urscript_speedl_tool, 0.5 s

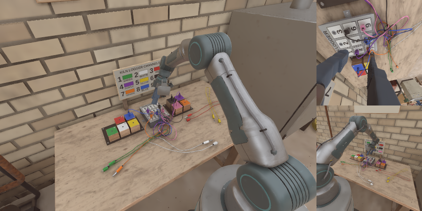R -42 587 737, -34 91 -24, 5 -24 -97, 54. Base. Camera 760, -2 64 77, 100 3 0

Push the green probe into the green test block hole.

speedl(in_tool([-0.083, 0.126, 0.039, -0.22, -0.21, 0.99]), a=5)
rq_move(103)
set_base([0.000, 0.000, 0.000])
